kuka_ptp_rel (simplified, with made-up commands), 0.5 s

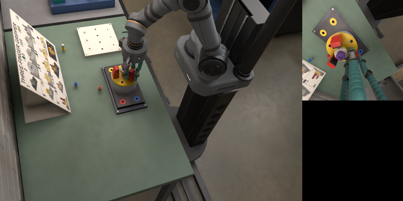R joints -71 103 22 123 -11 40 47, 370 -14 132, 0 -1 -100, -100 -3 0, 29. Torso joints 808. Base. Camera 680 738 1138, -29 -49 -82, -93 33 12

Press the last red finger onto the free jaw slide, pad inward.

PTP_REL {A1 -0.11, A2 0.05, A3 1.46, A4 0.29, A5 0.49, A6 -2.01, A7 0.68}
GRIP(21.5)
